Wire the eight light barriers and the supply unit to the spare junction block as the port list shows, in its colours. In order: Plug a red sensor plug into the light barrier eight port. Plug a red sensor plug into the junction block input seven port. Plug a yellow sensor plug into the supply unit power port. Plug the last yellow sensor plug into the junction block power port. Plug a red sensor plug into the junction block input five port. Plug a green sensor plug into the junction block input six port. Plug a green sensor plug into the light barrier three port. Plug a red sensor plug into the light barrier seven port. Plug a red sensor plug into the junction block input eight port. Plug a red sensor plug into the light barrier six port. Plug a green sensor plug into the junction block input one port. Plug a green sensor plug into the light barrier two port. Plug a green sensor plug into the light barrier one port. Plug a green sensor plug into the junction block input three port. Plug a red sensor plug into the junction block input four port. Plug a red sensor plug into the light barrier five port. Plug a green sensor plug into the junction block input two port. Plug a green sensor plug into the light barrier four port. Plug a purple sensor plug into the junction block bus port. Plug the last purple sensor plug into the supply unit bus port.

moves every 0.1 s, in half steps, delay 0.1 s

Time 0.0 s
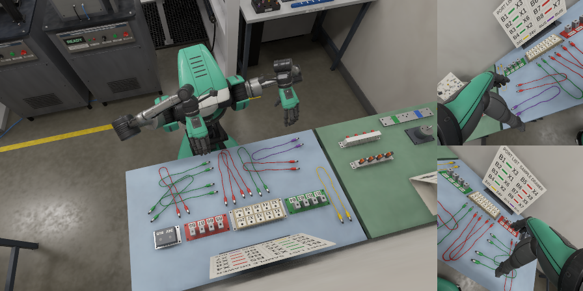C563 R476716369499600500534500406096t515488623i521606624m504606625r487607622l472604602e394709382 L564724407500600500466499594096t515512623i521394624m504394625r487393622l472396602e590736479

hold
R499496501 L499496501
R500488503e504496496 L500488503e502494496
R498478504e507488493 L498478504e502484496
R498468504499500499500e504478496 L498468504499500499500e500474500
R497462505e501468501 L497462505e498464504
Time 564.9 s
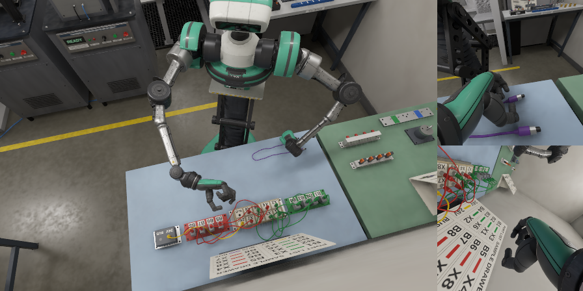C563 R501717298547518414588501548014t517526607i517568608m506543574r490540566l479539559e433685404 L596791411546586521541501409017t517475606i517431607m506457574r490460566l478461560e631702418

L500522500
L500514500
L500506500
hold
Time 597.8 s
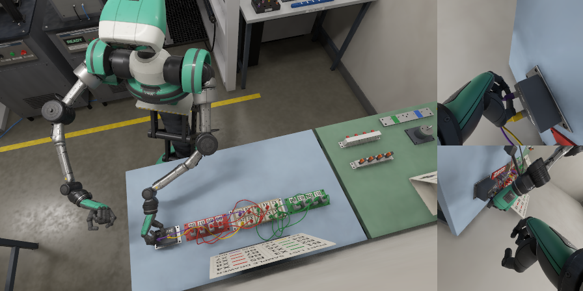C563 R375746283523517404597499524014t517526607i517568608m506543574r490540566l479539559e321702397 L428776275564547439572493569002t516465605i519442608m506455562r490457555l478458551e479725370

L503500503494500505500
L501500501496500504500
L503506503497500503500
L503510503t504482490i504519488
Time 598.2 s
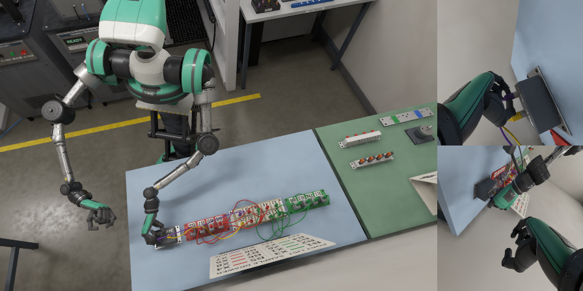C563 R375746283523517404597499524014t517526607i517568608m506543574r490540566l479539559e321702397 L428776275562546437572498569001t515464605i519442608m506455562r490457555l478458551e480726371

L503514503t503484491i503517489
L503514503t504483491i504518489
L504518502t504481489i504520487
L506520500t505481489i504521486
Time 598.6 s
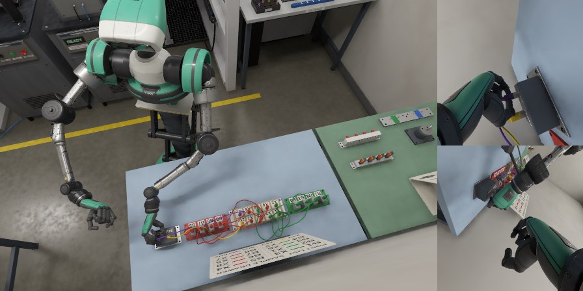C563 R375746283523517404597499524014t517526607i517568608m506543574r490540566l479539559e321702397 L428777275562546437572499569001t514464604i518442608m506455562r490457555l478458551e480726371

L507520502
L508520503
L507520505
L504520507e501498499
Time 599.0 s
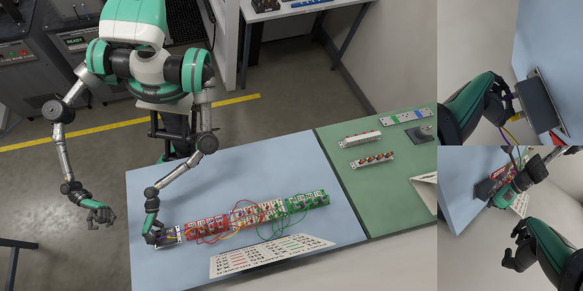C563 R375746283523517404597499524014t517526607i517568608m506543574r490540566l479539559e321702397 L428777275562546436572499569001t514464604i519442608m506455562r490457555l478458551e480726371

L501520507e497498500
L501520504
L500520503
L500520500
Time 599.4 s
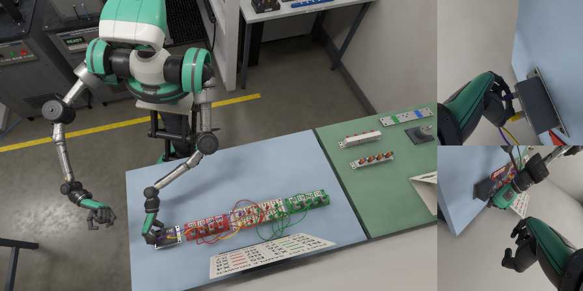C563 R375746283523517404597500524014t517526607i517568608m506543574r490540566l479539559e321702396 L428777276562546437572499570001t514464604i519442608m506455562r490457555l478458551e479726371

L503524500
L504528502
hold
L504524502
